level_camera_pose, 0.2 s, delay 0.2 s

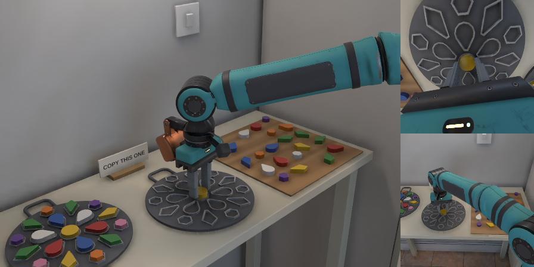R -12 566 916, 0 100 0, -62 0 -78, 34. Camera 597, -1 42 91, 100 2 0
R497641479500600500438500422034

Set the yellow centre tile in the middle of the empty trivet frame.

R497643479500600500438500422000
